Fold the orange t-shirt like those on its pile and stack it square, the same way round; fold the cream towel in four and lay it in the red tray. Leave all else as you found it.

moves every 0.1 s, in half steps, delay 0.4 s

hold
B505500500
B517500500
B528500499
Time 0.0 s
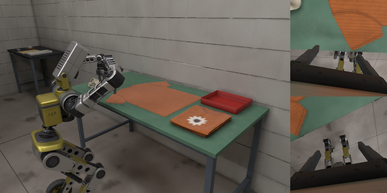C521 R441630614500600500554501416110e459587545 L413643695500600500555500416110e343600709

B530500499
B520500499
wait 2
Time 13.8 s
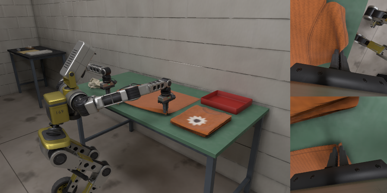C521 R534669605501600500427501431007e481613557 L425665676500600500427500432003e365608717

R469494470 L476466478
R467496469e487486454 L474468477
R464496467 L473470475
R461496464 L473472475
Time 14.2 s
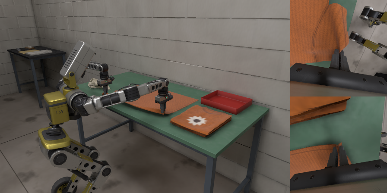C521 R529667600501600500427501431007e480611548 L421657672500600500427500432003e363605716

R460498460 L473472473e491476490
R458498459 L469474470
R455498458 L467476469
R452498454 L467478469
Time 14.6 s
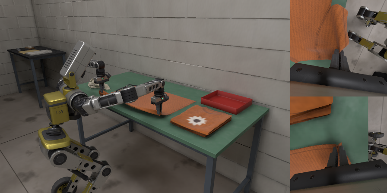C521 R522666593501600500427501431007e477608538 L415650667501600500427500432003e361601715

R454498456 L468482470
R472500471 L479490481
hold
R497502499 L500500500
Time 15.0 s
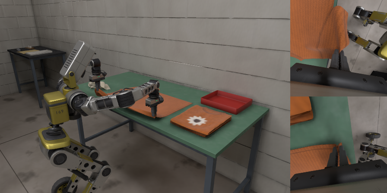C521 R513666584501600501427501431007e473609525 L408645660500600500427500432003e359597713

hold
R500500500
hold
hold
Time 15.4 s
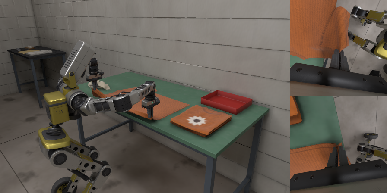C521 R508666579501600500427501431007e470612517 L405643657500600500427500432003e358595712

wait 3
R506492505 L512482513
R511484509 L525466526
R514482512 L531462530
R515484514 L533464531e505492494
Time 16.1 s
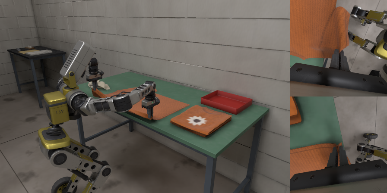C521 R507666579500600500427500431007e470612517 L405643657500600500427500432003e358595712

R517486514 L534468533
R516488512 L532474534
R516490512498500501500 L534482533501500502500
R514490512497500503500 L536486535499500503500
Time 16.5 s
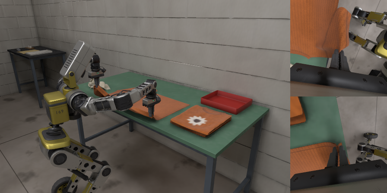C521 R509663581500600500427500431007e471611520 L409637661500600500427500432003e359595712

R517492514494500506500 L537488537497500503500
R517494514492500507500 L537490537497500503500
R517494514492500507500 L537492538497500503500e520502496
R517494514494500506500 L537494538495500506500e521500493
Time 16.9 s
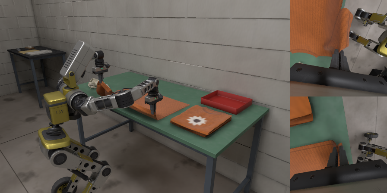C521 R513660584500600500427500431007e472609524 L416631668499600500427499432003e361594711

R514496512494500508500 L537496538495500506500e523502493
R514498512494500508500e507492542 L537498538495500504500e522498491
R514500510492500507500 L537504537495500504500e522492489
R512500511491500505500 L536508535495500506500e526496490
